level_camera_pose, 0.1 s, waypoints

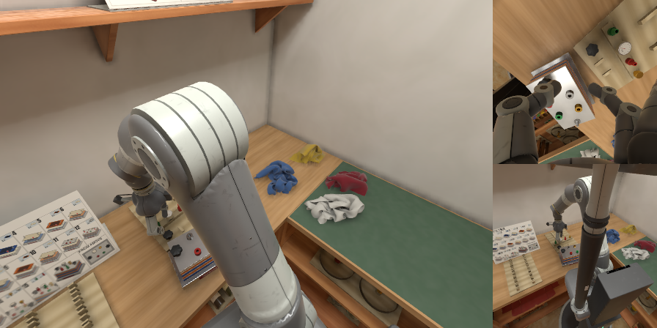R -296 635 420, 1 100 3, -8 -3 100, 44, tips 0 -35 176, 30 125 157, 0 32 178, -30 124 157. Base. Head -35 41. Camera 1719, 0 66 75, 100 0 0
R426659355501600503492497600044t500500500i500500500m500500500r500500500 B500500500 E500500

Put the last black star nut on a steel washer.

R421665362499600503441497581045t500500501 E504500
